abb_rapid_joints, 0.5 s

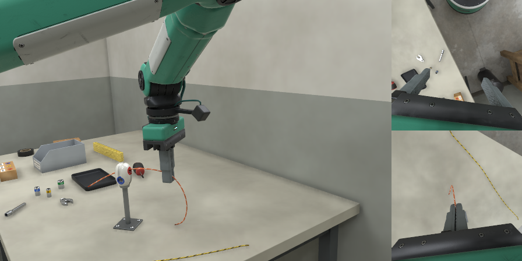R joints -42 115 20 101 104 -63 -48, 525 -513 132, 1 -1 -100, -94 35 -1, 1. L joints 102 12 -87 75 100 -98 64, 638 -12 311, 0 0 -100, 0 100 0, 110. Torso joints 563. Camera -215 -577 398, 98 0 -22, -1 -100 -5
T_ROB_R: MoveAbsJ [-41.7,115.0,20.3,101.0,104.4,-63.4,-48.4], vmax, fine, tool0;
T_ROB_R: g_MoveTo 0.6;
T_ROB_L: MoveAbsJ [102.1,11.6,-87.4,74.9,100.1,-97.9,64.3], vmax, fine, tool0;
T_ROB_L: g_MoveTo 110.0;
Set_torso [563.5];

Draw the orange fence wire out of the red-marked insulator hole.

T_ROB_R: MoveAbsJ [-42.3,113.0,19.8,90.1,102.6,-66.2,-70.0], vmax, fine, tool0;
T_ROB_R: g_MoveTo 0.0;
